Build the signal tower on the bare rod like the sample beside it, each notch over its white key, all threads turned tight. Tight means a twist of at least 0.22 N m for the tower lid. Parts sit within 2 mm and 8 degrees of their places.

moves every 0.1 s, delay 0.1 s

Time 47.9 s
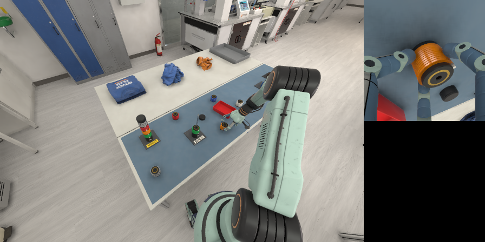C552 R576674374460592499408460497045t500478647i531517648m469517648e575554322

Rt500502500i492498499
Rt500503500
Rt500503499
R500500500
R500494500
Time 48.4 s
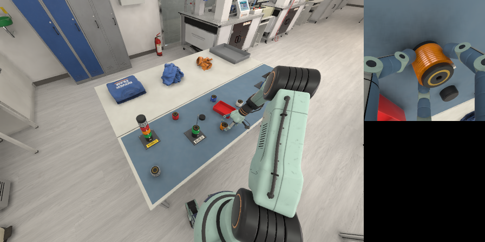C552 R576674374460592499409460497045t500479647i531517649m469517649e575554323

R499487500
R495476499500498500500
R489465498501495499500
R480456496501488498500
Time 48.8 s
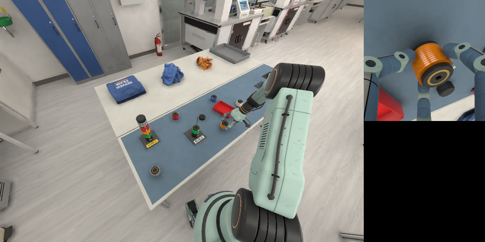C552 R575668374460592498409460496045t500479647i530517649m469517649e574550320

R471450494501482497500
R465449493500477497500
R463450493499474497500
R463450493499473498500
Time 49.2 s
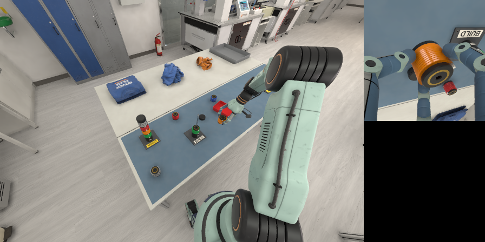C552 R564648371465593491411464473045t500479647i530517649m469517649e564536313

R463449493499472499500
R464450493498472500500
R464451493497472501500
R461454493497474502500
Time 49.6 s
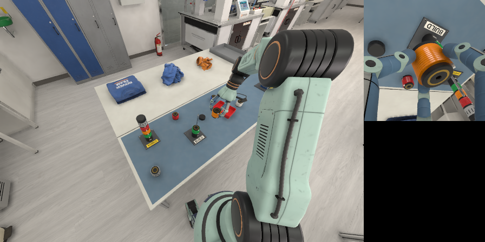C552 R548626367475594477428466439045t500479647i530517649m469517649e552528306

R459461493497478503500
R459471493497481503500
R462481494497486502500
R470489495498492502500
